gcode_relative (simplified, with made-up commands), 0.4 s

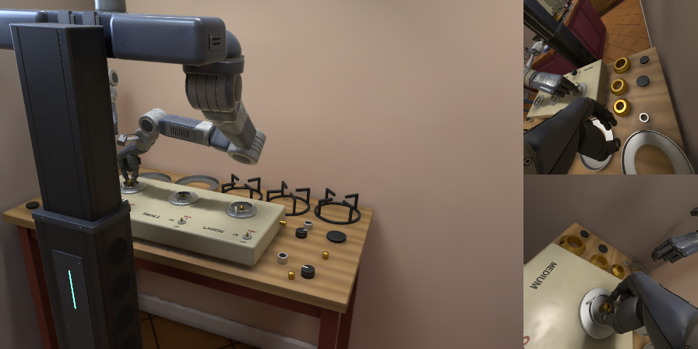R 307 219 109, 0 -1 -100, 19 98 -1, 4, tips 15 32 124, 16 61 126, 6 43 74, -10 40 66, -21 39 59. L 473 454 158, 15 8 -99, 85 49 17, 21, tips 15 -29 124, 23 -65 125, 6 -65 126, -10 -40 66, -21 -39 60. Base. Camera -706 -613 637, 87 32 -37, 36 -93 3

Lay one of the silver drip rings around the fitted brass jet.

T1 G91 G1 X-0.3 Y0.2 Z-0.3 A-0.3 B0.1 C-40.0 S0.0
T1 M100 (thumb) 1.3 11.3 -3.8
T1 M100 (index) 2.1 -10.5 -4.3
T1 M100 (middle) 0.0 -0.3 -4.6
T1 M100 (ring) 0.2 0.1 -4.8
T1 M100 (little) 0.8 0.9 -3.0
T2 G91 G1 X0.0 Y0.0 Z0.0 A0.0 B0.0 C0.0 S21.0
